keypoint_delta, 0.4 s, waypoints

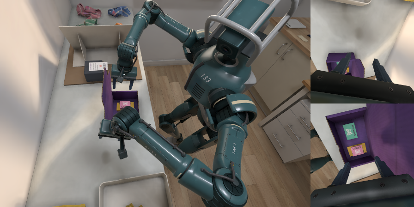R -103 620 535, -14 99 -2, -98 -14 -11, 68. L -114 596 255, -35 93 14, -94 -35 -5, 62. Base. Camera 815, 8 81 58, 99 -10 0

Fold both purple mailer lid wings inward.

R482415472404490490508490502 L454474538439446490457506478 B500500500
